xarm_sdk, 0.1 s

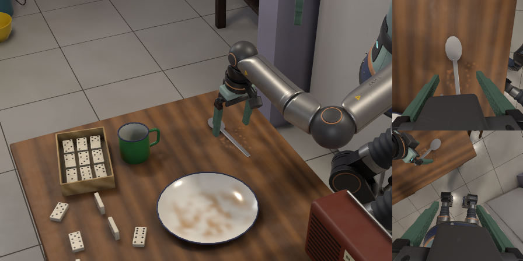R 346 34 287, 0 0 -100, 0 -100 0, 80. L 486 200 40, 12 -13 -99, -74 -67 0, 80. Camera 332 1466 1007, 15 -78 -61, -98 -18 -1
right.set_servo_cartesian([345.8, 34.2, 287.1, -180.0, 0.0, 0.0])
right.set_gripper_position(850)
left.set_servo_cartesian([486.1, 199.8, 40.2, -179.8, -9.9, -48.0])
left.set_gripper_position(850)

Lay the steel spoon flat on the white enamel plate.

right.set_servo_cartesian([345.8, 34.2, 287.2, -180.0, 0.0, 0.0])
left.set_servo_cartesian([487.4, 201.3, 36.2, -179.8, -9.9, -48.1])
left.set_gripper_position(425)
